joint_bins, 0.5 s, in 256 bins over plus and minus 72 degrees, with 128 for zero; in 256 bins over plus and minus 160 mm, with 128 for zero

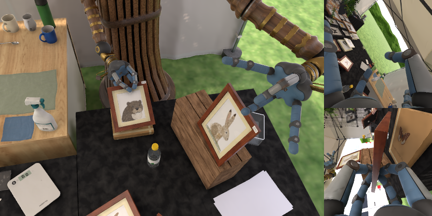R joints 3 -46 0 103 -33 26 -104, 381 -191 151, 96 18 -20, -27 71 -65, 16, tips 0 -22 175, 14 2 169, -1 14 169, -20 -7 174. L joints -26 82 97 52 -9 -110 88, 905 -52 631, 9 -99 -11, 21 -9 97, 60, tips 0 40 178, 146 0 158, 0 -40 179, -146 0 158. Torso joints 490. Camera 1116 -469 1154, -47 30 -83, 44 89 7

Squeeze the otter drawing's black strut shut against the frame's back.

129 131 130 119 128 142 123 1 128 127 128 129 127 129 128 128 128 128 128 128 128 128 128 128 128 128 128 79 128 128 128 128 128 128 128 128 128 128 128 128 128
